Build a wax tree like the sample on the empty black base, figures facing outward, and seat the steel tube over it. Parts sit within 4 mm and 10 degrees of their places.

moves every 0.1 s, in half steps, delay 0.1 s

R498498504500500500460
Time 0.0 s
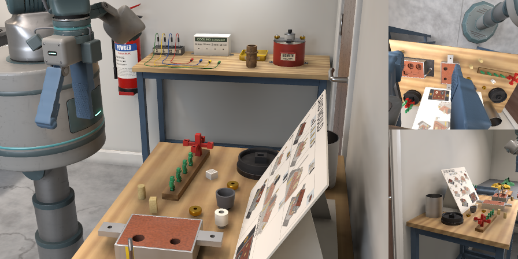C523 R446581460500600501540500592090e419445516

R506500519500492500460
R519504542500478500460
R535510565499466499460
R543514583500458500477
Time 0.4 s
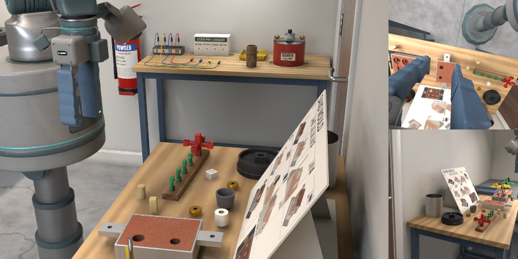C523 R449582466500600501530500595047e420444518

R545514591500454500500
R545514591500454500500
R545516591501452499500
R545516591501452499500
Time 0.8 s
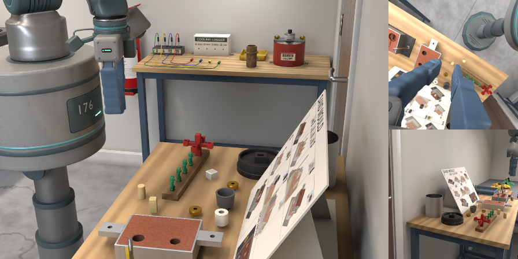C523 R459586485499600500496500600027e426442525

R545516591501452499500
R548516591501452499500
R548516591501454499500
R547516593501454499500
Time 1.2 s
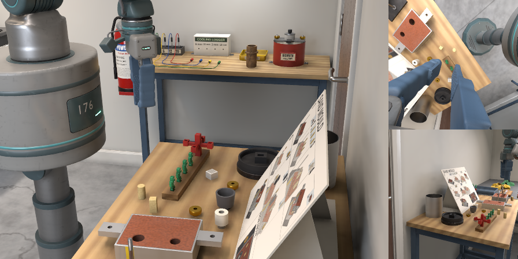C523 R470590504500600500460500592027e433442532

R547516593501452499500
R547516593501452499500
R548516591501452499500
R547516590503452500500
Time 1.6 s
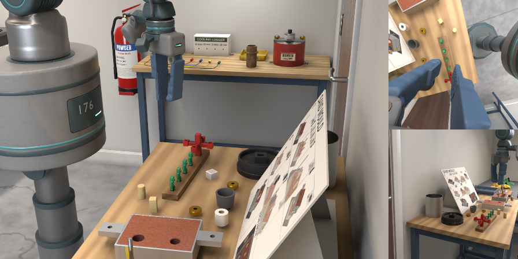C523 R480594524500600499430501572027e442444541

R547516590503454500500
R545516589501454499500
R540514580501458499500
R532510565501466499500
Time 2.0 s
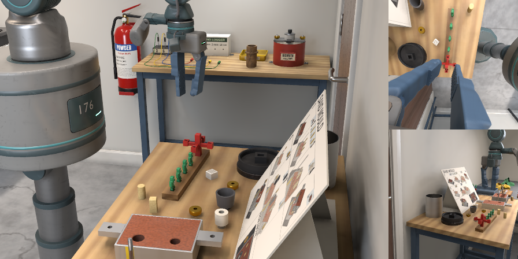C523 R490598543499600499410500543027e451447551

R521506541501478499500
R509500516
hold
hold
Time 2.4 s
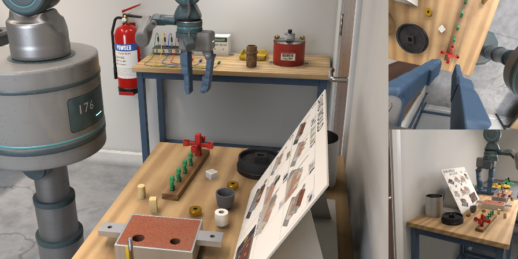C523 R495599551500600499405500530027e454449556

hold
R497498500
hold
R494496500
hold
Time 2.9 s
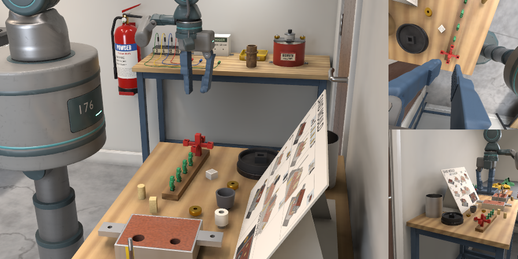C523 R494599550500600500405500530027e454449556

hold
hold
R499500499
R497508500e503512497
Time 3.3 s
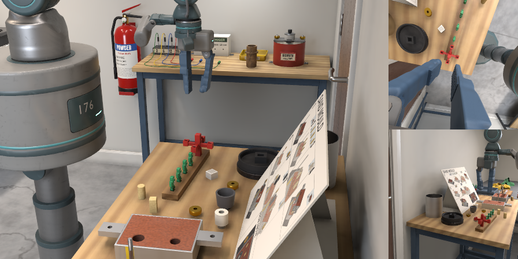C523 R494599550500600500405500530027e454448556

R497524500e501528499
R497538500e504542499
R497548500e510548499
R497546500e509546498
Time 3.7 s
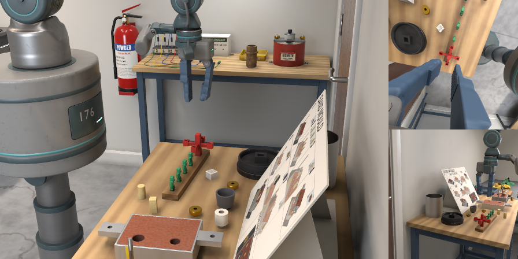C523 R494606550500600500405500531027e455454556

R497540500e504542499
R497536500e501540499
R497534500e500540500
R497530500e494538500
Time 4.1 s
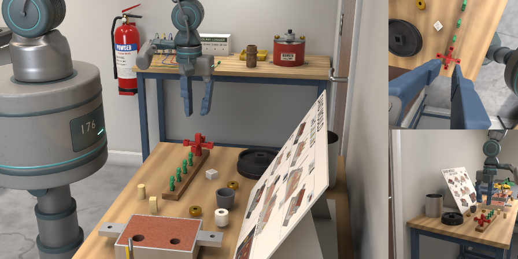C523 R494616550500600500405500531027e456463556

R499518499e490528501
R497504500
hold
hold
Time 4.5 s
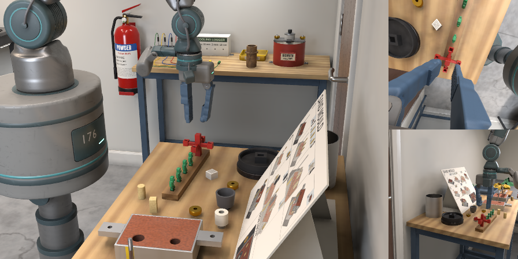C523 R494619550500600500405500530027e454469556

hold
hold
R501516499
R506536497
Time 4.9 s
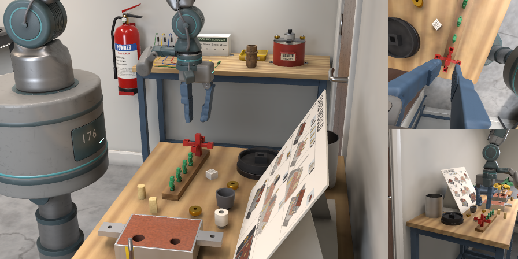C523 R494619550500600500405500530027e454468556

R507546496501502501500
R506546497
R504538499
R501530499
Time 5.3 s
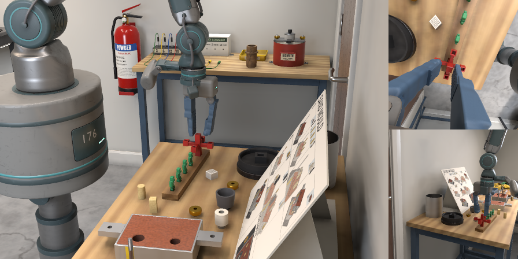C523 R496630550499600500405499531027e462475555

R501516499
hold
hold
R497496500501500499483
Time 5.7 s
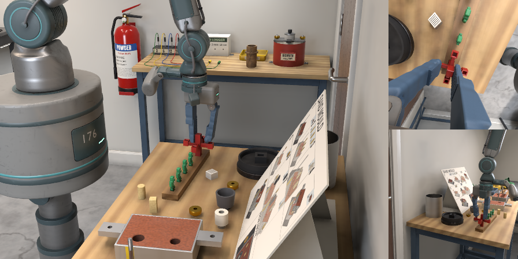C523 R497633550499600500405499531027e466478554

hold
hold
hold
hold
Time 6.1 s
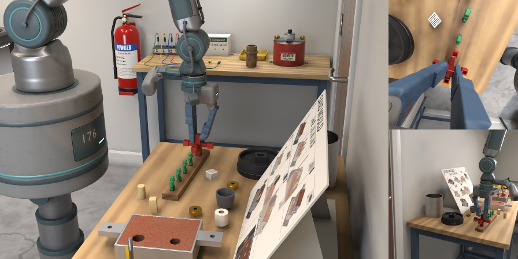C523 R496633550500600501405499531013e466478554

hold
R499472499500500500496
R504448496
R529442487500496500500
R556450476500492500500
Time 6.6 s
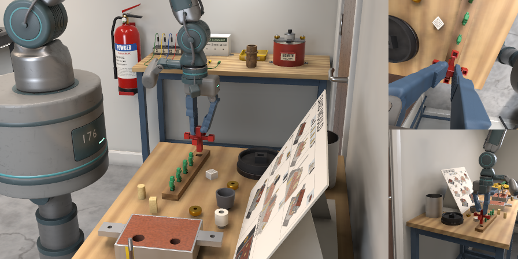C523 R498626549500600501405499531013e462475554

R577468468500492500500
R585484466500490500500
R589492465499490499500
R588492463499490499500
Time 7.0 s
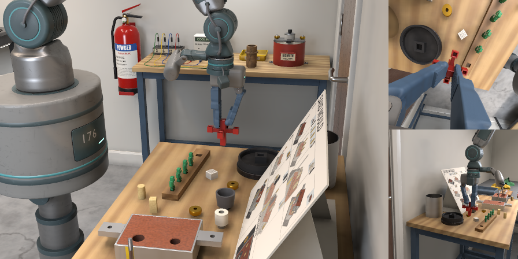C523 R515620542499600501403498524013e463476552

R584494464499490499500
R579498468499490499500
R558508477
R533518486500496497500
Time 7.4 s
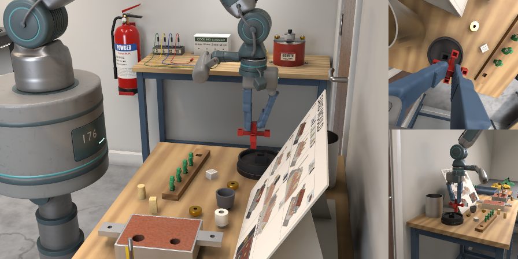C523 R534620535498600501401498517013e471484548

R513512494
hold
R497498500499500499500
hold
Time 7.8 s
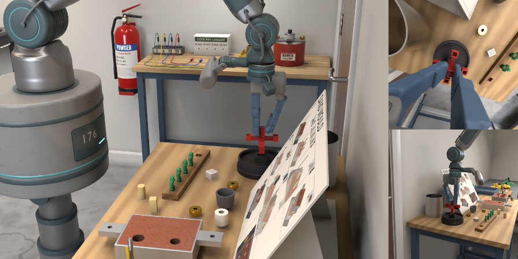C523 R537622534499600501401499516013e474488547

R497498500
hold
R496500501
R496504504
R497506503
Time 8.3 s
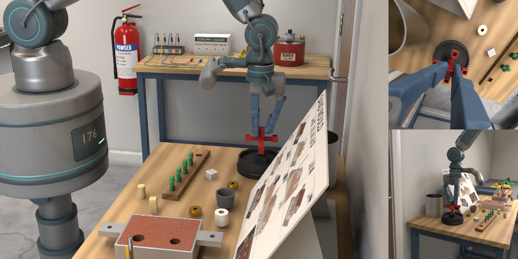C523 R537623534499600501401499515013e474488547

R497506500
R497506500
R497508500
R497508500
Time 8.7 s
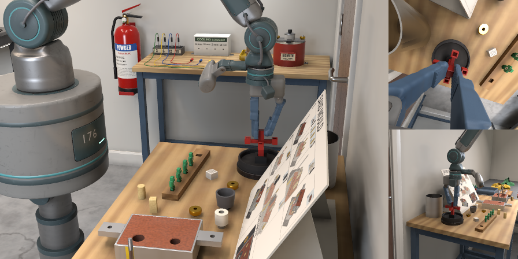C523 R537625534500600501401499515013e474489547

R497506500
R497506500
R497508500
R499508499
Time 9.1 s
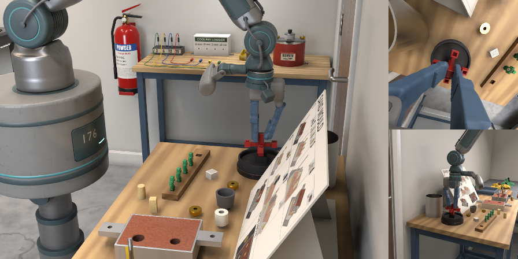C523 R536627534500600500401499515013e475490547

R499506499
R497502500
hold
hold
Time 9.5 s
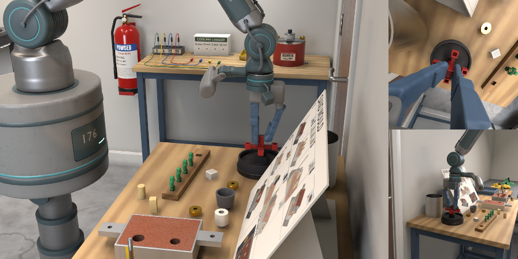C523 R537628534500600500401500515013e476491547

R497500500500500500510
R497500500500500500509
hold
hold
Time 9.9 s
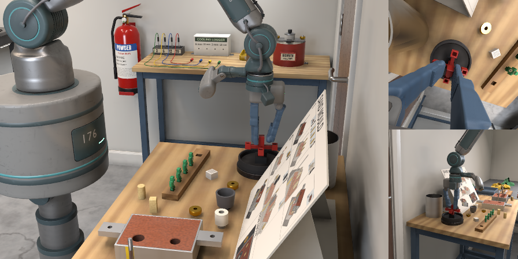C523 R537629534500600500401500515022e476491547

hold
hold
hold
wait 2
R496480501
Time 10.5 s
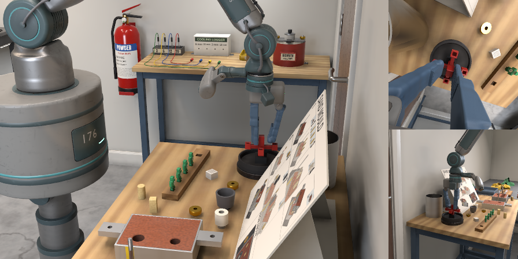C523 R537629534500600500401500515022e476491547

R493458501
R487430495
R477416486500500500497
R449440471500504500500
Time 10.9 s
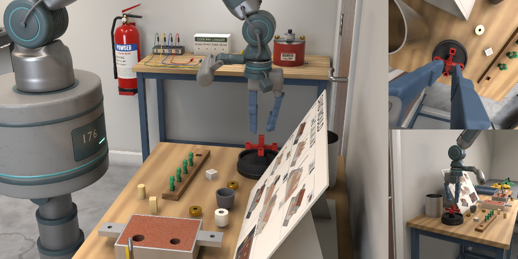C523 R535618534500600500401500515022e472486548

R423480457500508500500
R412512448501508501500
R411530446501506501500
R410538449499506501500
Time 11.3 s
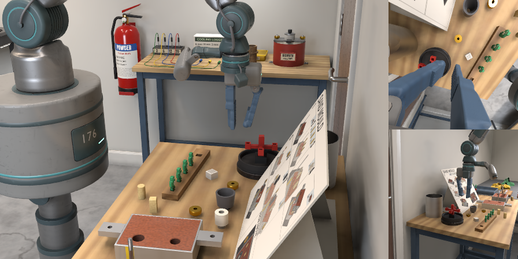C523 R519615524500600501402500520019e462477543

R410536449499508501500
R412534450499508501500
R410536449499508501500
R410536449499508501500
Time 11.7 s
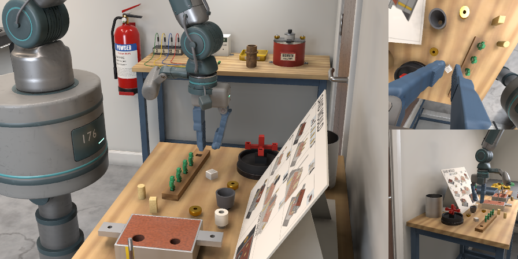C523 R500624513500600501403500526019e458476535

R415536451500508500500
R428530460
R445522472499504501500
R471510486
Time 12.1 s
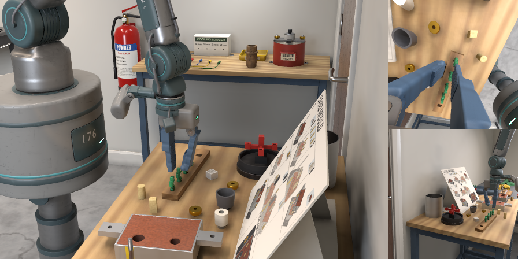C523 R483631503501600501405500530019e454478524

R489500497
hold
hold
hold
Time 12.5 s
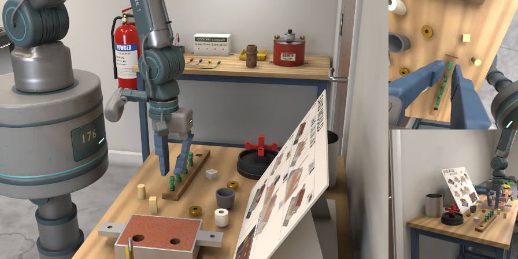C523 R480632502500600501405500531019e453479522

hold
R500498503
R503498503
hold
hold
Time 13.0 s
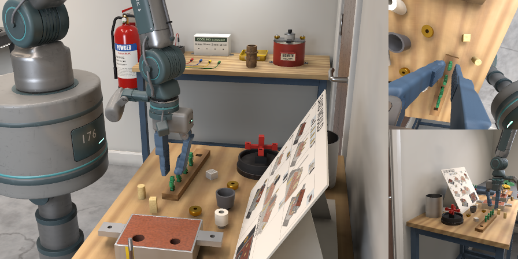C523 R481632502500600500405500531019e454479522

hold
R497514506500502500500
R498532507500504500500
R503538506
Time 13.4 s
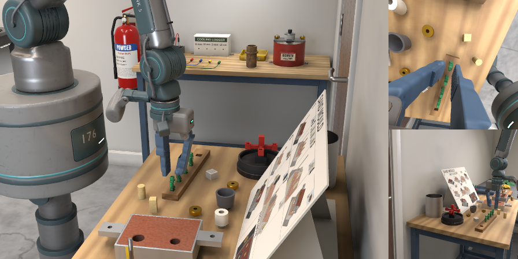C523 R481633502500600500405500531019e454480522

R504532502
R499516501
hold
R499496501
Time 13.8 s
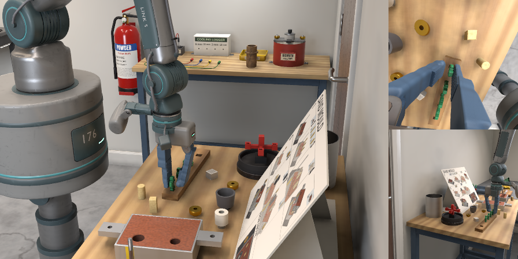C523 R481641503499600501405499532019e459485519

R500498503500500500489
hold
hold
hold
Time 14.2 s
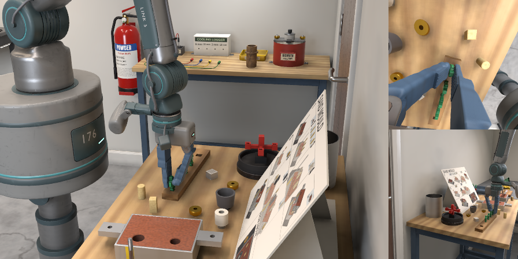C523 R482641503500600501405499532009e459485519

hold
R499498501500500500497
R499498501500500500506
hold
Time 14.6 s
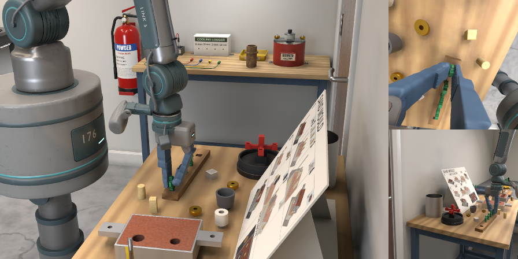C523 R482641503500600501405499532009e459485519

hold
hold
hold
hold
R499466501
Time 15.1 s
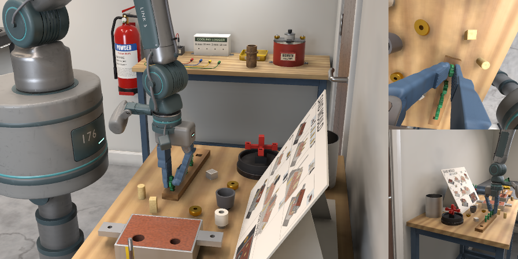C523 R482641503500600501405499532009e459485519

R506438503500506500500
R533434519500526500500
R568448533500548500500
R591464541500562500500
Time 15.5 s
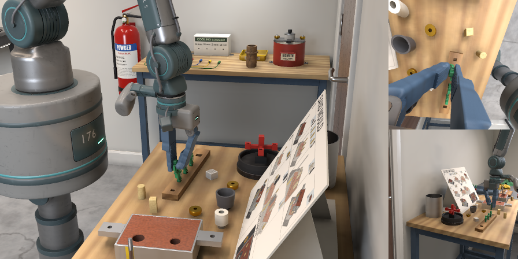C523 R486629505500600500411499545009e455478524

R597476544500570500500
R598480546501572499500
R598478546501572499500
R598478546500572497500
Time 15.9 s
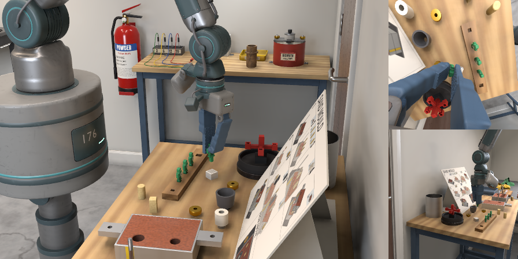C523 R508624514499600500446499584009e461479534

R598480546500570497500
R597480544500570497500
R590484540500566497500
R567500529500548497500
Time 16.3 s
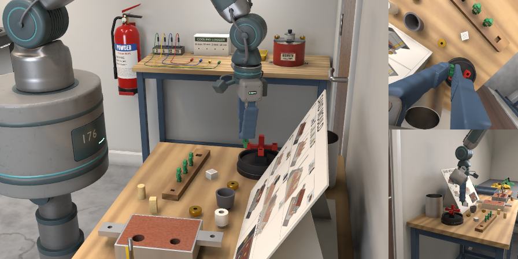C523 R530620524499600500496500600009e469484541

R539516516501528499500
R514514506501514499500
R501502501
hold
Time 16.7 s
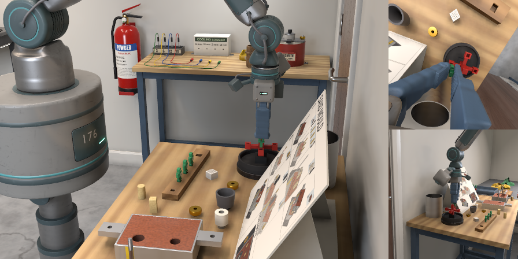C523 R538622527499600500516500599009e474489544

R497498500
hold
hold
hold
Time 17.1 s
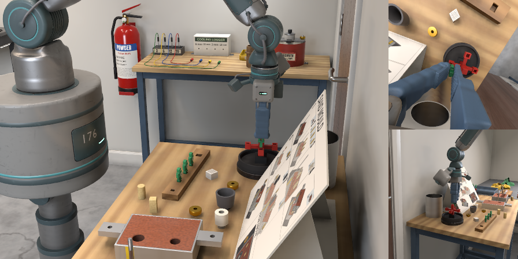C523 R538622527499600500516500599009e474489544

R496498498
hold
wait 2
R497498497
R496500496
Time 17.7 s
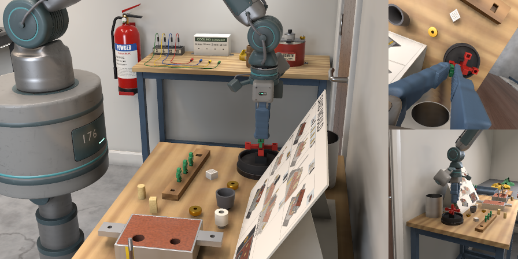C523 R538623527499600500516500599009e474489543

R496502496
R496504498500500497500
R497506500
R497506500500500500500
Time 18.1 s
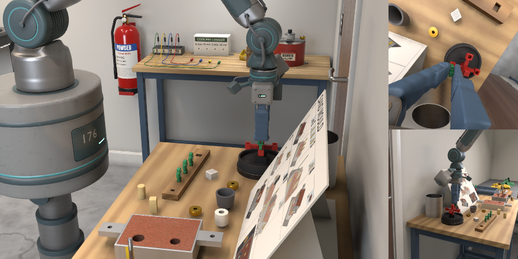C523 R537624526500600501516500599009e474490543

R499506499
R500506500
R497508500
R497508500
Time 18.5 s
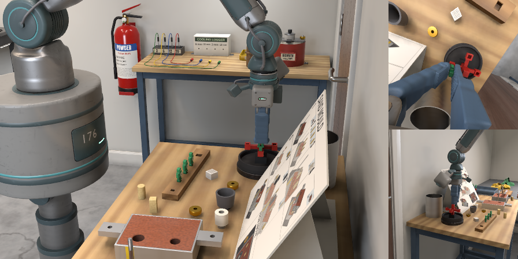C523 R538626526500600501516500599009e475491543

R497504500
hold
R497498500
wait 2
R497498500500500500510
R497498500500500500503
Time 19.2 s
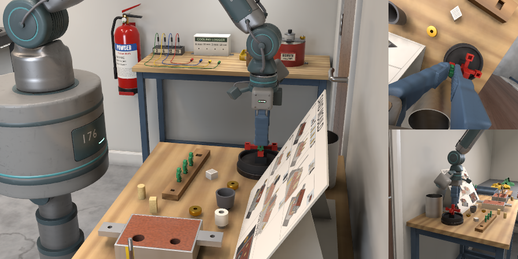C523 R538627526500600501516500599009e476491543

hold
hold
hold
hold
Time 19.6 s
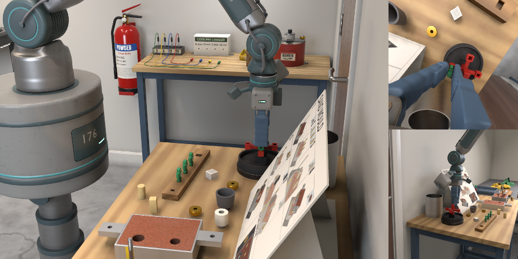C523 R537627526500600501516500599012e476492543

hold
hold
R499496501
hold
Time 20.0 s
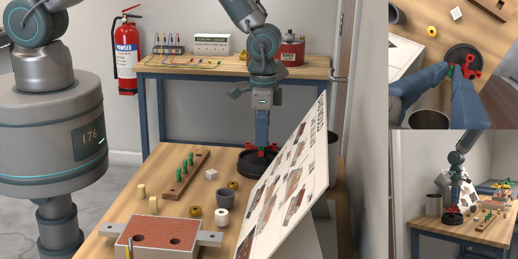C523 R537627526500600501516500599012e476492543

hold
hold
R497476500
R496454501
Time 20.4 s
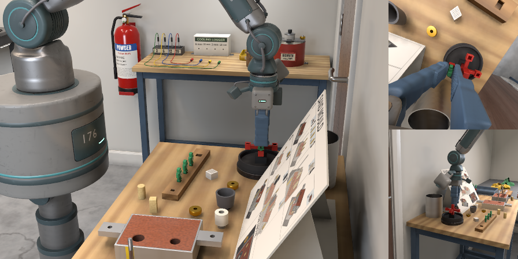C523 R537626526499600501516500599012e476491543

R483432499500490500500
R466430493500476500508
R439466483500454500500
R411514476500434500500
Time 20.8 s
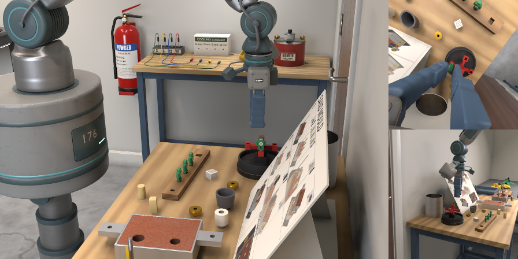C523 R533613525500600500502500600012e468483544

R398540474500426500500
R396540475500424500500
R396538475499424501500
R398538474499424501500
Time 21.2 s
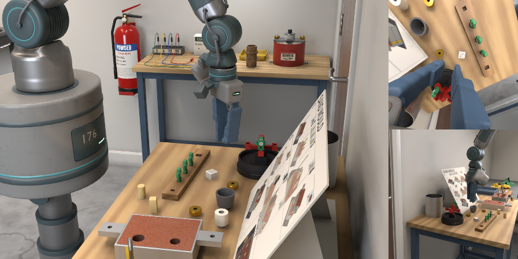C523 R511622520501600501449500586020e462478539

R399538475500424503500
R403536477500428503500
R420530481499442501500
R441520486499458501500
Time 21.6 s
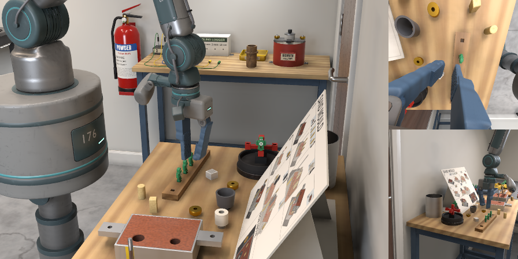C523 R490630515500600501411500546020e458477532

R468510494499476501500
hold
hold
hold
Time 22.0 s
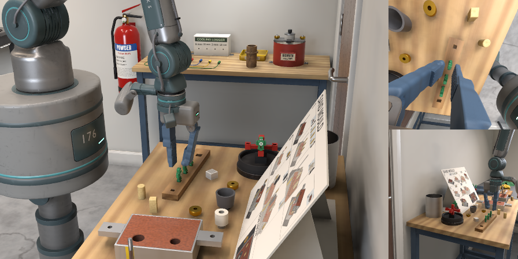C523 R484632513500600500405500532020e457478529

hold
hold
R500514500
R500532500
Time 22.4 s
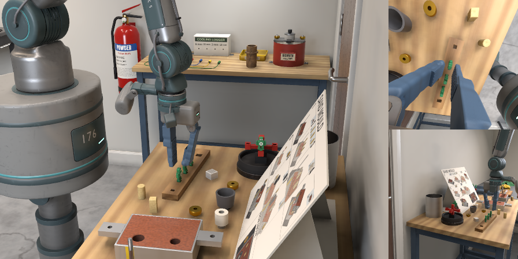C523 R484633513500600500405500533020e457478529

R501536499
R501530499500498500500
R500516500
R499504501
